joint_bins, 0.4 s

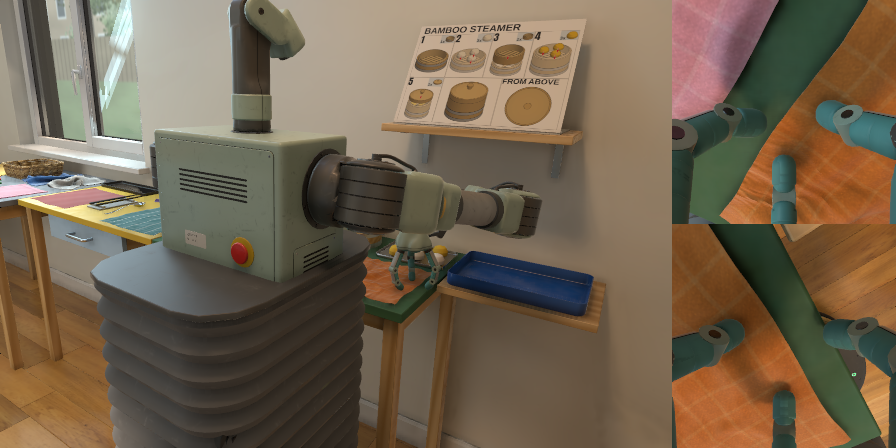R joints 78 27 -87 101 -141 116 5, 485 -116 19, 1 -9 -100, -86 -51 4, 62, tips 0 -38 146, 33 19 146, -35 20 146. L joints 91 26 -106 101 -123 96 17, 484 120 19, 0 9 -100, 87 -48 -5, 38, tips 0 33 144, 19 -11 143, -23 -13 143. Torso joints 290. Base. Camera -543 -534 484, 81 52 -28, 55 -84 3

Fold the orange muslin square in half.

128 130 128 129 128 127 128 110 128 128 128 128 128 128 128 128 128 129 129 127 128 128 129 126 108 128 125 127 128 128 128 130 129 128 128 128 128 128
